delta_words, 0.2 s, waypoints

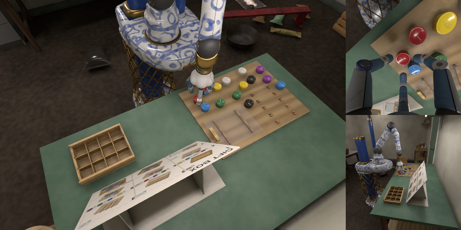R 111 673 516, 0 100 -1, 80 0 -60, 51, tips 0 -34 147, 29 16 147, -29 17 147. Base. Camera 1511, 0 85 52, 100 0 0

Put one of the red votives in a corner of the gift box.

R down 20 tipaway 0 open 1t500500500i500500500m500499500
